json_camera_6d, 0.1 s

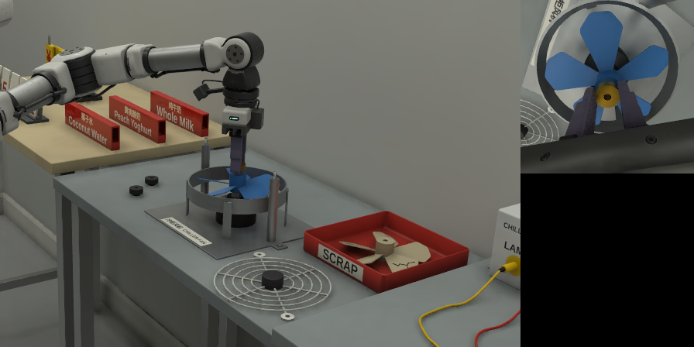R -44 -20 1710, -5 94 33, 18 -31 93, 27. Camera 667, 5 -94 -33
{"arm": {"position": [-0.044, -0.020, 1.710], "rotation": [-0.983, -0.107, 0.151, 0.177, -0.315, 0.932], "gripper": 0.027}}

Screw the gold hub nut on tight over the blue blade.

{"arm": {"position": [-0.045, -0.019, 1.711], "rotation": [-0.981, -0.109, 0.157, 0.184, -0.314, 0.932], "gripper": 0.037}}
